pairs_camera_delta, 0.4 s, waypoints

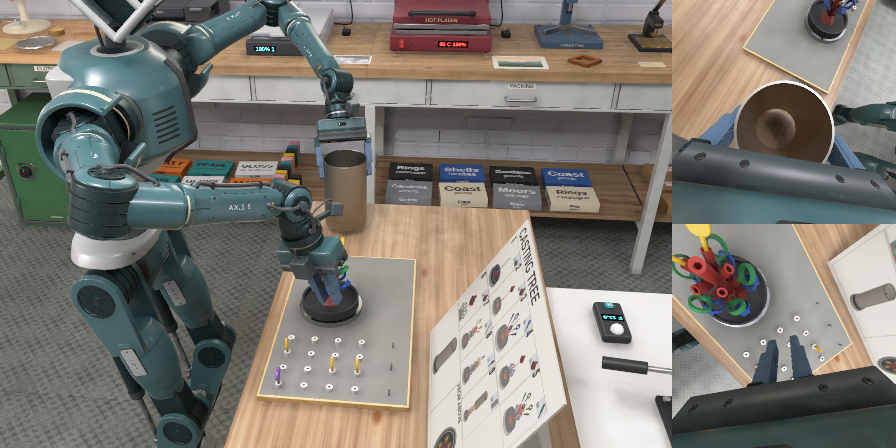R -12 128 1222, 31 79 53, 85 2 -53, 18. L 22 -120 1579, 9 99 -5, -99 9 -11, 99. Base. Camera 866, -2 -85 -52

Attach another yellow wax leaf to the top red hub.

R: position x=+46 y=+91 z=-54 rotation rx=+9.5 ry=-24.1 rz=-1.3 | L: position x=+0 y=-3 z=-1 rotation rx=-0.1 ry=+0.0 rz=+0.0 grip=-13 | base forward=+0 left=+0 turn_left=+0.0
